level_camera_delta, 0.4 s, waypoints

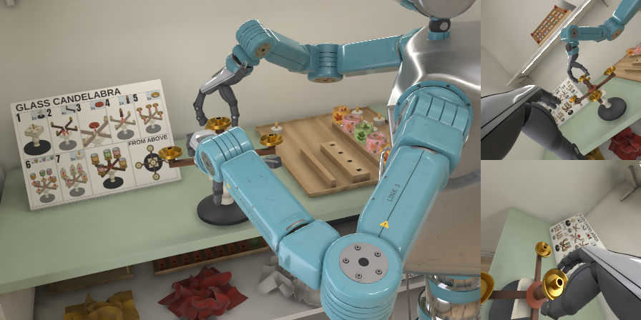R -93 512 1275, 0 100 -2, -91 1 41, 68, tips 15 5 125, 24 88 126, 7 88 125. L -101 488 952, -17 88 44, 32 48 -82, 96, tips 15 12 123, 21 -106 124, 4 -106 125. Base. Camera 763, -3 44 90, 100 8 0

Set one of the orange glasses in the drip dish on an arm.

R501447500500500500501t500499500i500500500m500500500 L500500500 B500500500
